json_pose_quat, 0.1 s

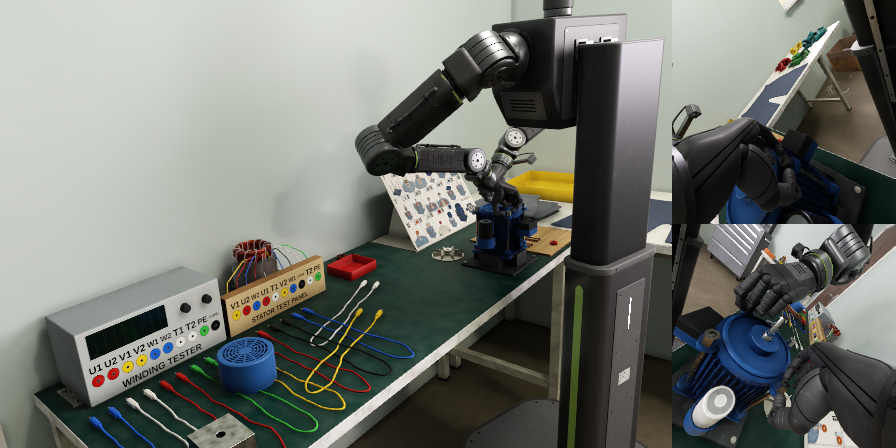R 314 -82 166, -1 11 -99, -11 99 11, 9, tips 14 24 90, 15 55 91, 6 37 62, -8 33 54, -18 33 49. L 199 -14 168, -2 -10 -99, 23 97 -10, 10, tips 15 -23 91, 15 -55 92, 5 -36 62, -8 -34 53, -18 -33 48. Base. Camera -779 1151 627, 81 -50 -29, -55 -83 -8
{"right": {"position": [0.314, -0.082, 0.166], "rotation": [0.002, 0.056, -0.997, -0.053], "gripper": 0.009, "thumb": [0.014, 0.024, 0.090], "index": [0.015, 0.055, 0.091], "middle": [0.006, 0.037, 0.062], "ring": [-0.008, 0.033, 0.054], "little": [-0.018, 0.033, 0.049]}, "left": {"position": [0.199, -0.014, 0.168], "rotation": [0.006, -0.117, -0.992, 0.051], "gripper": 0.010, "thumb": [0.015, -0.023, 0.091], "index": [0.015, -0.055, 0.092], "middle": [0.005, -0.036, 0.062], "ring": [-0.008, -0.034, 0.053], "little": [-0.018, -0.033, 0.048]}, "base": [0.000, 0.000, 0.000]}

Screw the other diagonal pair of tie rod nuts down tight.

{"right": {"position": [0.314, -0.083, 0.166], "rotation": [0.003, 0.056, -0.997, -0.053], "thumb": [0.015, 0.024, 0.090], "middle": [0.006, 0.036, 0.062], "ring": [-0.008, 0.033, 0.055]}, "left": {"gripper": 0.009, "thumb": [0.015, -0.024, 0.091], "index": [0.014, -0.055, 0.092], "ring": [-0.008, -0.034, 0.055], "little": [-0.018, -0.033, 0.050]}}
